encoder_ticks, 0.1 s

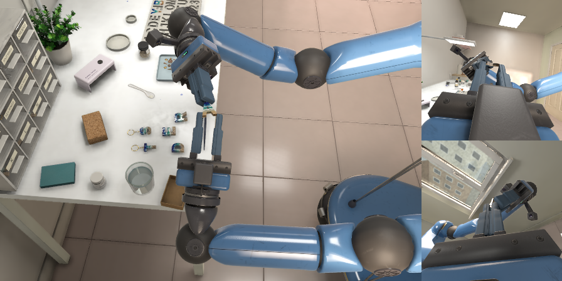R joints 12 59 57 99 -104 164, 681 -123 289, -8 100 2, 69 7 -72, 3. L joints -10 61 29 123 -93 -91, 677 -82 274, -20 -81 55, -98 22 -4, 24. Torso joints 336. Camera 730 325 798, -8 -57 -82, -99 13 1
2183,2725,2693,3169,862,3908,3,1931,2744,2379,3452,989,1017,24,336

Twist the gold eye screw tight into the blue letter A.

2182,2723,2695,3169,862,3907,30,1930,2743,2381,3454,992,1017,0,336
